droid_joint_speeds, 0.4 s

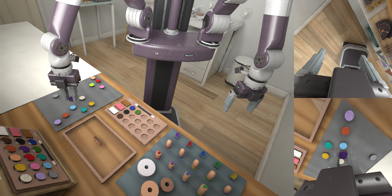R joints 39 34 26 87 -1 34 -38, 388 -457 810, 0 -1 -100, -1 -100 1, 24. L joints 7 27 24 102 0 27 -7, 430 237 825, 0 0 -100, 0 -100 0, 94. Torso joints 635. Base. Camera 901 -189 1265, -76 7 -65, 2 100 8

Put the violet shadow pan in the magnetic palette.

[-0.55, -0.27, 0.15, 0.34, 0.00, -0.22, 0.54, 1.00, 0.00, 0.00, 0.00, 0.00, 0.00, 0.00, 0.00, 0.00, 0.000, 0.000, 0.000, 0.000]
